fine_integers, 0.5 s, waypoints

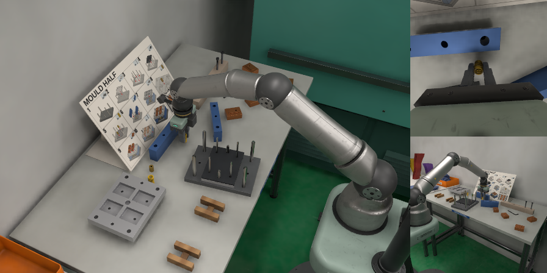R 680 -60 892, 0 0 -100, 1 -100 0, 19. Base. Camera 146 870 1991, 30 -63 -72, -90 -43 0
68006,-5976,89246,31393,108,-3,1872,0,0,0

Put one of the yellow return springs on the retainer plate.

67349,-5536,100243,31394,103,-7,0,2,10,0
